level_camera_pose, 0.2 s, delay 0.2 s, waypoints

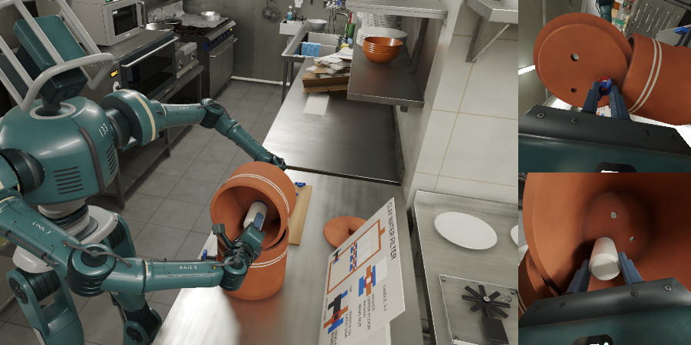R 14 701 905, 22 6 97, 55 -83 -8, 49. L 44 708 1046, -21 -6 -98, -7 100 -5, 20. Base. Camera 919, 2 51 86, 100 -4 0
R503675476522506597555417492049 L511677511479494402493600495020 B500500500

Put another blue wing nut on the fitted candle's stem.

R503675476522505597555417492039 L510677511479494402493600495000
